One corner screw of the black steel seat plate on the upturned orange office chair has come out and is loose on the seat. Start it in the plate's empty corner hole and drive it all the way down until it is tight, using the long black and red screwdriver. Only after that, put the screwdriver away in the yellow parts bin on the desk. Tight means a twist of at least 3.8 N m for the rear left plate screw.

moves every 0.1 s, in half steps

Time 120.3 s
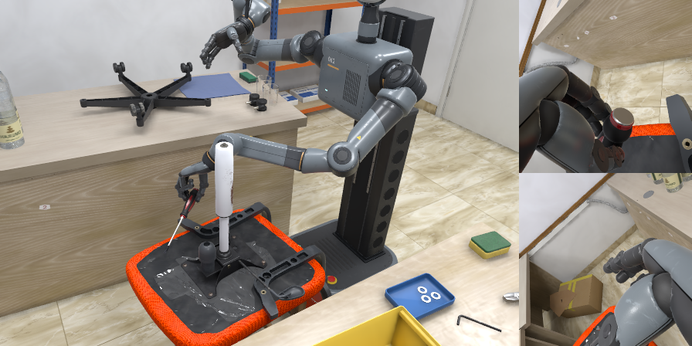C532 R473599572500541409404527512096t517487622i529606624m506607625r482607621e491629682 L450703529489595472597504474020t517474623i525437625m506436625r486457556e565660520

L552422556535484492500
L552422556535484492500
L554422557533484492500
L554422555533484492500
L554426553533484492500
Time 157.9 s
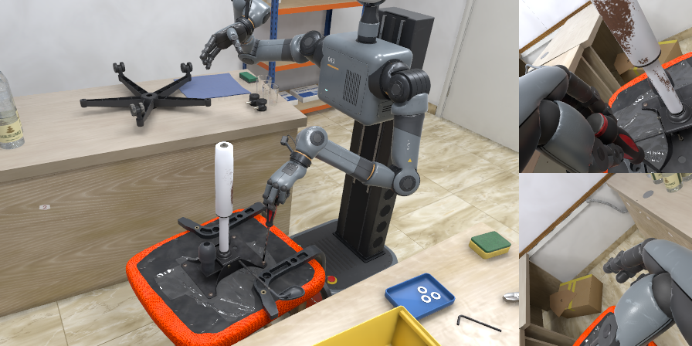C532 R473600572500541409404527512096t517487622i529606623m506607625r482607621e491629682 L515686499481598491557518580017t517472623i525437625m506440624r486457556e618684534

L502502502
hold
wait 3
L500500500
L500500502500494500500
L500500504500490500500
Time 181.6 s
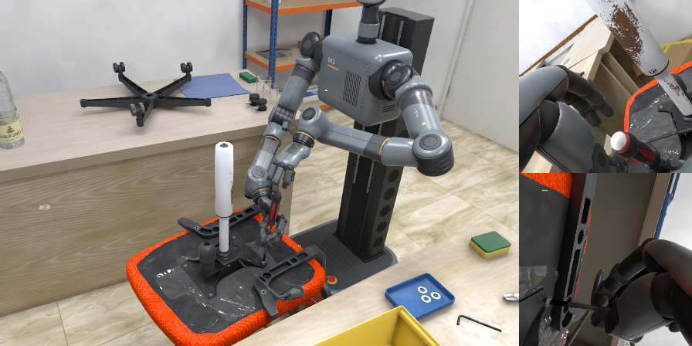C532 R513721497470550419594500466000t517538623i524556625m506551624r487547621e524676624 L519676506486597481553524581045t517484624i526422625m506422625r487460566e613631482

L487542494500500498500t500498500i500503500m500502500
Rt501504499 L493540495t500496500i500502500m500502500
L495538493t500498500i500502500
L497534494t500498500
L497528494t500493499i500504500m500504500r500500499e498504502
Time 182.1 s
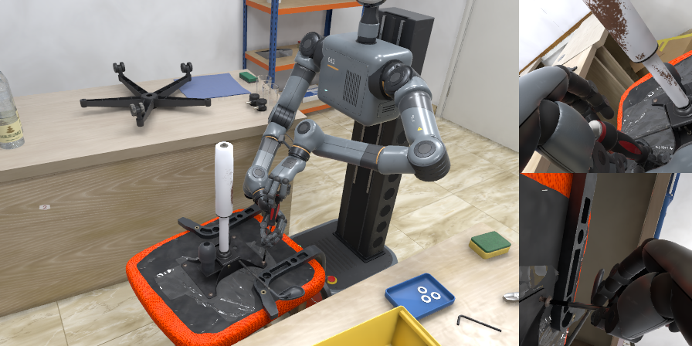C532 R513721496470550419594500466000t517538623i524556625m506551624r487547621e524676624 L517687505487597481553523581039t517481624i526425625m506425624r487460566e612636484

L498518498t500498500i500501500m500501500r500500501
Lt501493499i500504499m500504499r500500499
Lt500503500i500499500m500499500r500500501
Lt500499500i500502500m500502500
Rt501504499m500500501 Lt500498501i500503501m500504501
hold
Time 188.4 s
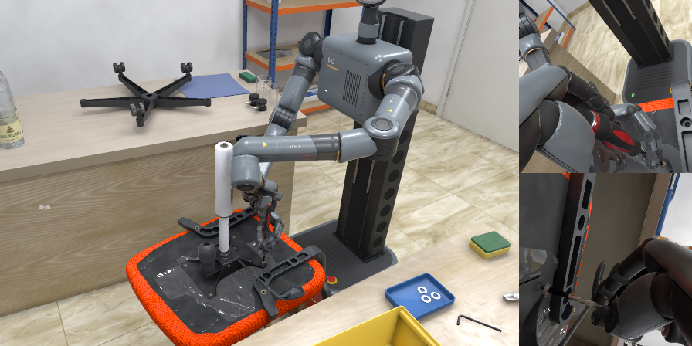C532 R511721492470550419594500466000t517539623i524556625m506550624r487547621e525674618 L509687491500600505460505408034t517479624i526427625m506428625r487460564e579624488

Li500501500r500500503
Li500501500
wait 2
L502502500500452498500
L504506498498402496500e585494466
L506506497498384496500
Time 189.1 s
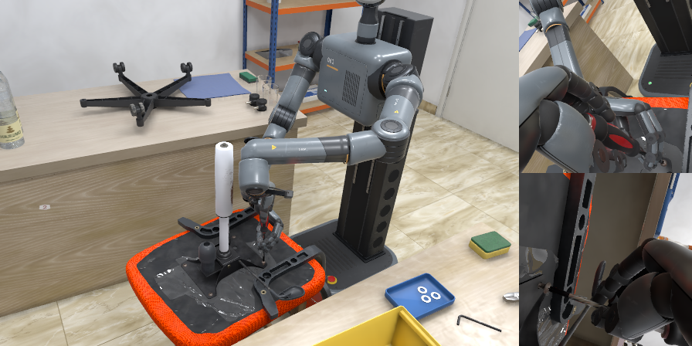C532 R510722492470550419594500466000t517539623i524556625m506550624r487547621e525674618 L509688491501600504494504400034t517479624i526428625m506428625r487460567e587624484

R502498500 L504504498500382496500
L502504500500382496500e605472480
L500504502500386498500e596450487
L500502502500402500500
L502498500500420500500
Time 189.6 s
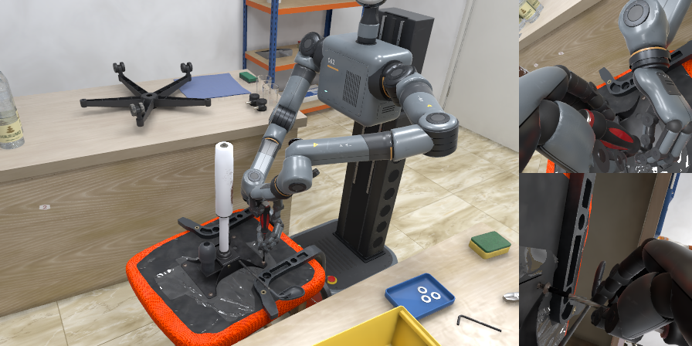C532 R511721492470550419594500466000t517539623i524556625m506550624r487547621e524675618 L510689491501600504583501444034t517479624i526428625m506428625r487460567e612615480

L500498500500430500500
L500500502500432500500e528478501
L500498504500434498500i500501499
L500498504500436498500i500501500
L500502502500434498500
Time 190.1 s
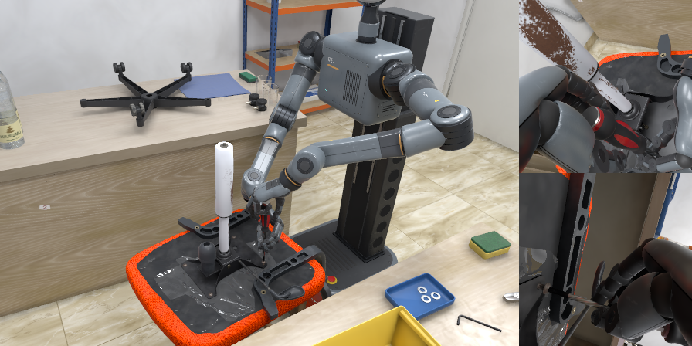C532 R511721492470550419594500466000t517539623i524556625m506550624r487547621e525674618 L510689491502600505600498503033t517479624i526428624m506428625r487460567e619612480

L498500502498420498500e494526499
L498500502498406498500
L498498502498396498500
L498498502498388496500
L498498502498382496500e410550510
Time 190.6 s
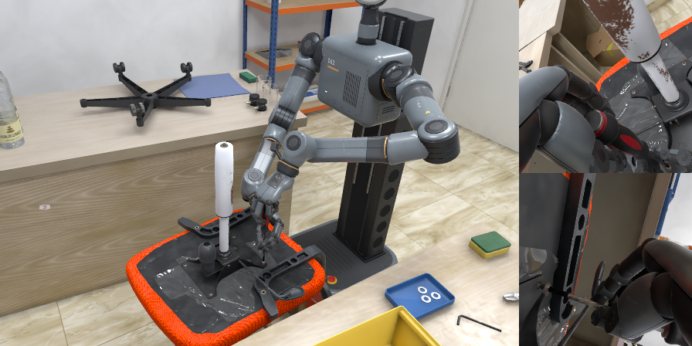C532 R511721492470550419594500466000t517539623i524556625m506550624r487547621e524675619 L510689491500600506560495580033t517479624i526429625m506428625r487460567e611622480

L498500502497384494500
L498498502497418494500
L500498504498466496500t500499499
hold
hold
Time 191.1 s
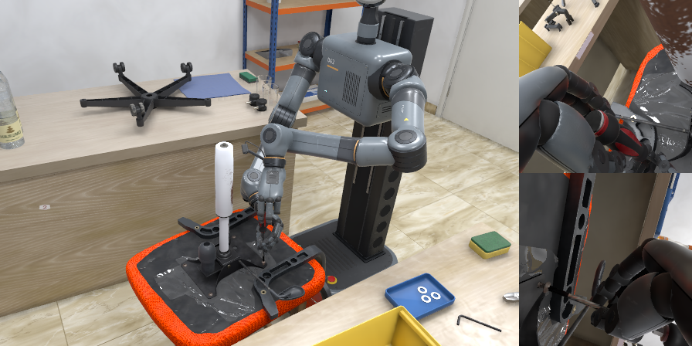C532 R511721492470550419594500466000t517538624i524555625m506549624r487547621e524674618 L509689491500600505506495600033t516479623i526429625m506428625r487460567e596629483

L493500507i500502500m500501500
L484500512t501500500i499507500m500507500
L487500511i499506500m500511500
Li499506500m500507500
Li499506500m500505500
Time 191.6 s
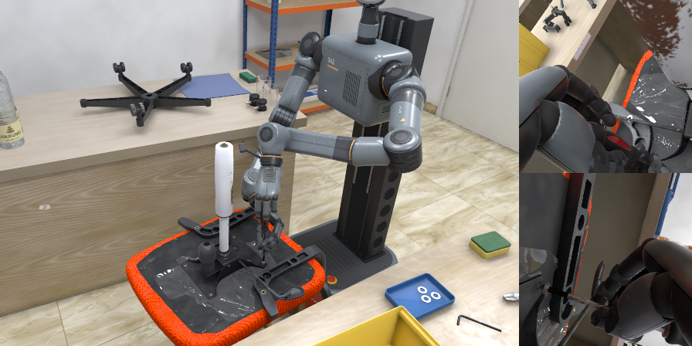C532 R511721492470550419594500466000t517539623i524555625m506549624r487547621e524674618 L507689493501600505506495600026t517479623i525435625m506436625r487460567e594630484

Lt500496500i500503499m500501499
Lt500489498i500504498m500503498r500500498
L500500500t501484497i500505498m500505497r500500497
Lm500507497
L500500498500506500500t501486497i500505499m500510497r500500497
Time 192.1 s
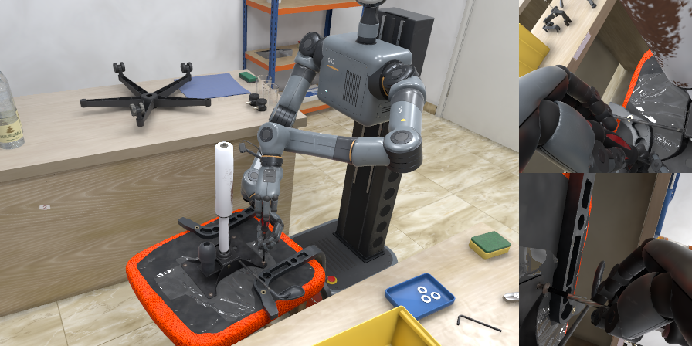C532 R511721492470550419594500466000t517539623i524555625m506549624r487547621e524674618 L507689493500600505506495600020t517475623i525440624m506436625r487459564e594630484

L502502496500548502500i500506499r500500497e542478487
L507504495502592504500t501486497m500511497
L513504495502612504500r500500497
L513504493502618504500t498485496m500509496e594446489
L511504493502616504500e577440495
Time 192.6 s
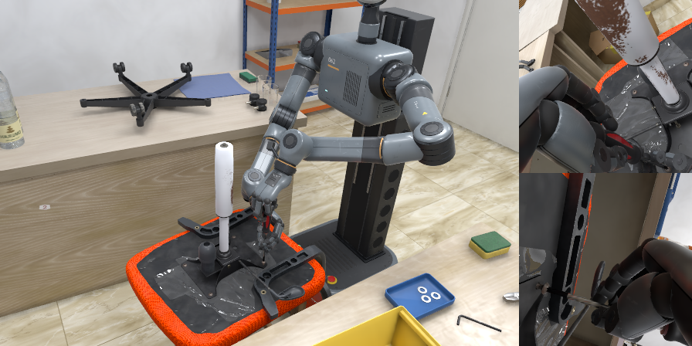C532 R511721491470550419594500466000t517539623i524556625m506550624r487547621e525674618 L508689492501600505567496574019t520476623i525441624m506438625r487459560e612620480

L509504495501610506500r500499497e547442497
Re498496502 L505504495501594506500e522450501
L503504492502576504500
Rr500499499 L503504494502566502500t496486497i500505498r500499499
L502502496500562502500
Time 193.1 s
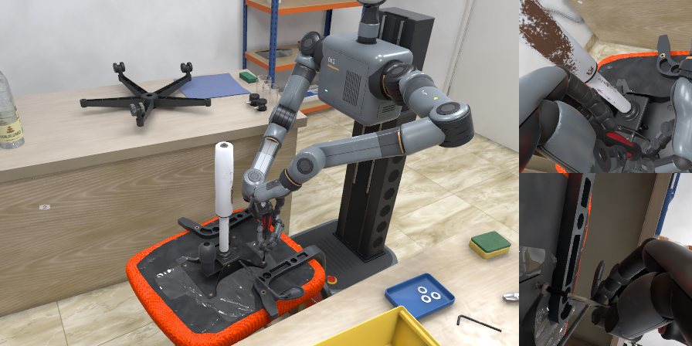C532 R511721491470550419594500466000t517540623i524558625m506551625r487548622e524674618 L510689491501600505600500491018t520475623i525441624m506438625r487458557e617608480

L500502496500562502500
L500502498500566502500
L500502500502568502500t495486496r500499500
L500502502502578502500e450530500
L500502502502596502500
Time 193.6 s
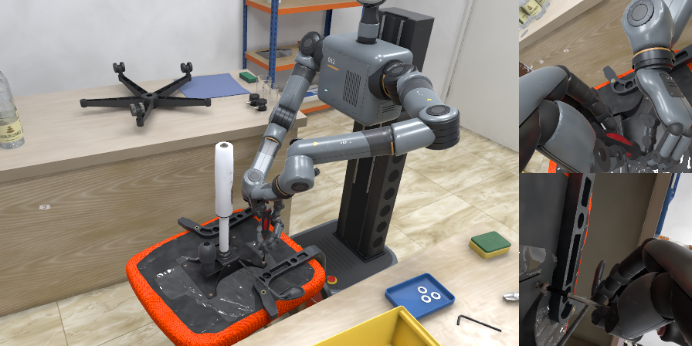C532 R511721491470550419594500465000t517540623i524558626m506552625r487549621e524674618 L510689491500600505575503434018t519475623i525441624m506437625r486457557e609612480

Rt500502500m500497498 L500502500502610504500
L500502500502618504500e397538520
L498502502500620504500
L498502502500618502500t495486497m500509497
L500500502500590500500t497493498i500502499m500505498
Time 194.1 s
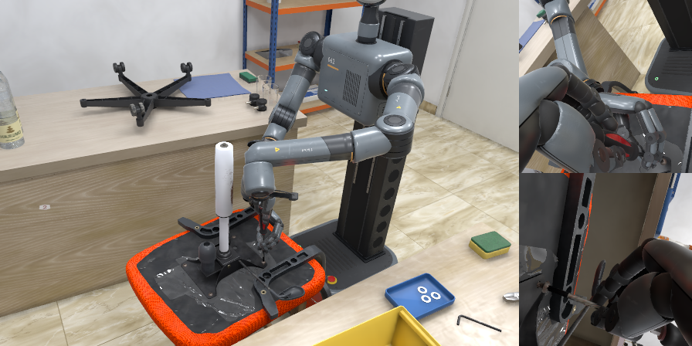C532 R510721491470550419594500465000t517538624i524556625m506551625r487547621e524674618 L510689491499600505480505402019t518475623i525441624m506437625r486457557e583621485

L500500502500546500500t501500500i500499500m500501500
Lt501501500m500499500
Lt501501500i500498500m500499500
R502500502 Lt500502500i500498500m500498500
Lt500503500i500497500m500498500e498492500
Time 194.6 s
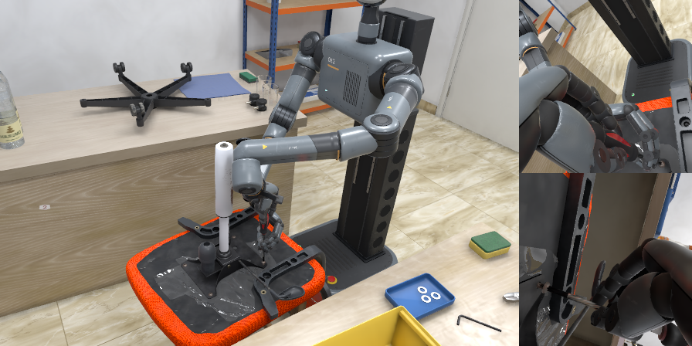C532 R511721491470550419594500466000t517538624i524556625m506550624r487547621e524674618 L510689491500600506461505408023t519476623i525439624m506435625r486457557e578622487

Lt499505500i501489501m500492500r500502504
Lt499503500i501488500m500492499r500503506
Lt498500500i501490500m500493499r500502507
Li500497500m500498500r500501505
L500500500498474498500t499503500i500496500m500497500r500500504
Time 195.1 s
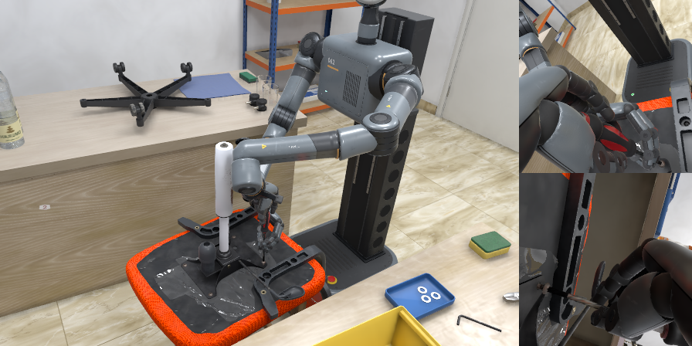C532 R511721492470550419594500466000t517538624i524556625m506549624r487547621e524674618 L510689491500600506461505408037t517480623i526426624m506425624r487460564e578621487

L500500500498428496500
L502500498500396496500i500497500m500498500e589484466
L504498498500384498500r500500501
L502498500498382498500
Rt501504499i500496499m500499500 L502500502500382496500e599458483
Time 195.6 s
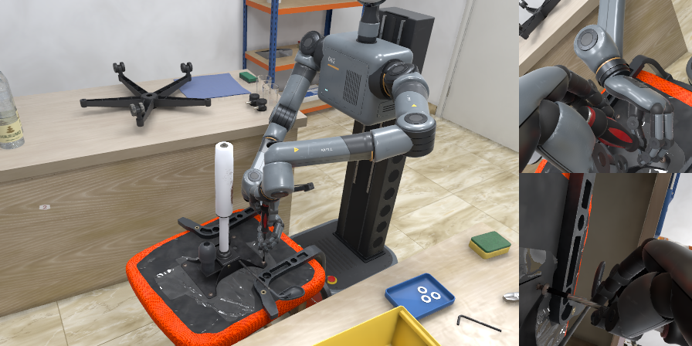C532 R511721492470550419594500466000t517538624i524556625m506549624r487547621e525673618 L510689490501600504537503407043t517483623i526423624m506423624r487460566e600616481

L500498502500394498500
L500498500500416500500e551454498
R500500500e502502500 L500498500500432500500
Re500506502 L500498500500438500500e526470503
L502500504500440500500
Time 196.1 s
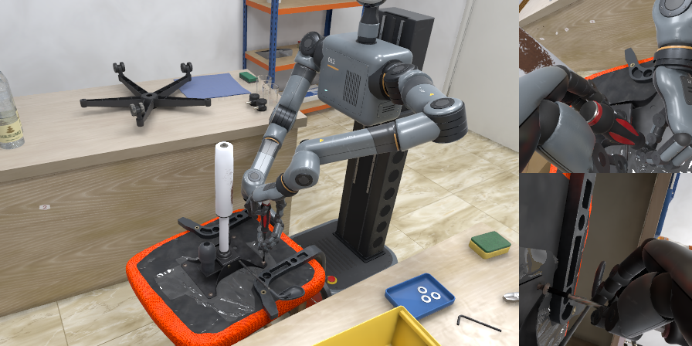C532 R511722492470550419594500466000t517539624i524555625m506549624r487547621e524674618 L510689490502600504595500470043t517483623i526423624m506423624r487460567e613606480

L499498506500442500500e524510501
Rt501504499i500497499m500499500 L499500506500444500500e526538499
Rt500503499m500501500r500504500 L500500502500440500500e522552499
Rt500503499e500502500 L500502502500426498500e512560501
Rt500503499 L498502502500404496500t500499500
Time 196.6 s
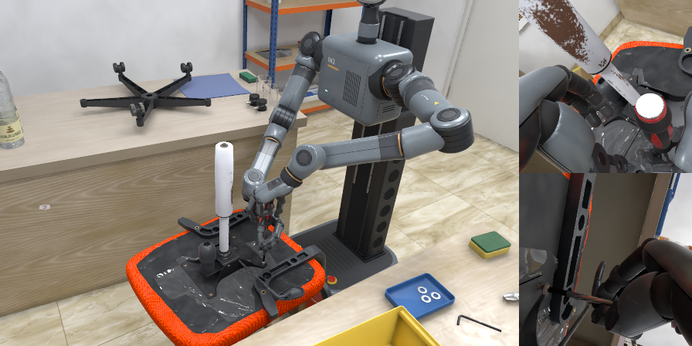C532 R511721492470550419594500466000t517540623i524553624m506550624r487550621e524674618 L510689491501600505596497527043t517483623i526423624m506423624r487460567e619615480

Rr500501500 L496498502498390496500
L496498500496384496500t500494500i500502500m500502500r500500499
L498500502498384496500t500498500r500501500e414552510
L498500502498384496500t500497500i500504500m500505500r500500501
L500498504497414494500i500504500r500500501
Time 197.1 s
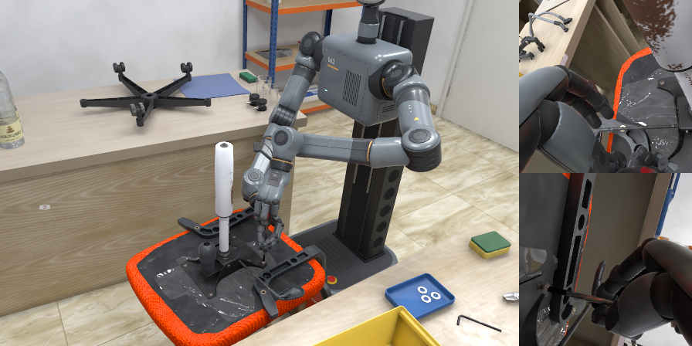C532 R511721492470550419594500466000t517540623i524553624m506550624r487551621e525674618 L509689491499600506523494597037t517480623i526425624m506425624r487460567e602629482

L502500504499462494500t500495500i500502500m500502500r500500499
L500498502498490498500t500499500i500501500m500501500r500500499
Lt500497500i500502500m500502500
L500500500t500501500i500501500m500501500r500500501
Lt500502500i500500501m500499500
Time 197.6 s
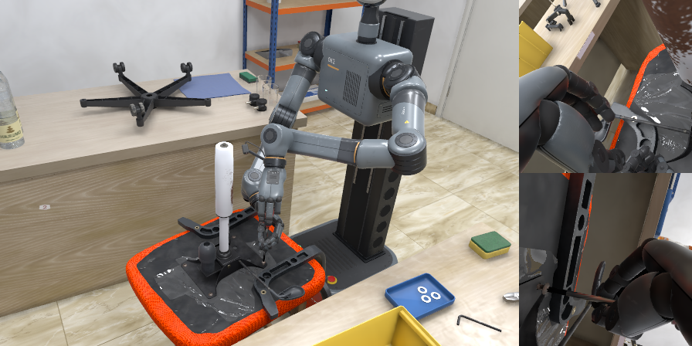C532 R511721492470550419594500466000t517540623i524553624m506550624r487551621e525674618 L510689491500600505505495600031t517477624i526428624m506429624r487460566e597632484

L498484498t500504500i500498500m500497500
L496456496t500501500i500499500m500499500
L496436496t500505500i500495500m500495500e501470492
L500430502500502500500t500501500i500499500m500499500e501466492
L507438513496508500500t500505500i500496500m500495500
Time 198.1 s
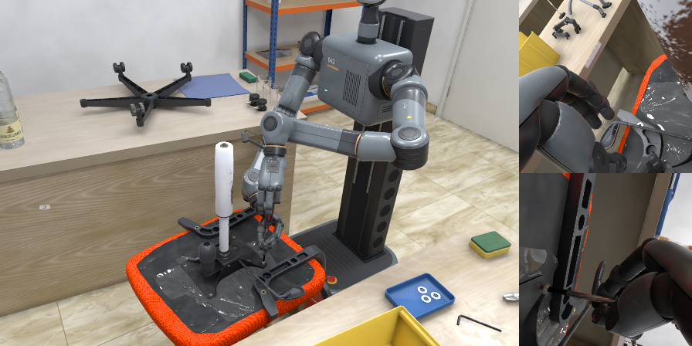C532 R511721492470550419594500466000t517540623i524553624m506550624r487551621e525674618 L509677490500600504506496600040t517481624i526425625m506425624r487460567e597626482

L513458528490514501500t500501500i500501500m500501500
L516478538485520504500t500504500i500497500m500497500
L519492546481526506500t500501500i500499500m500501500
L520498549479528506500t500502500i500497500m500497500
L520500549479528506500
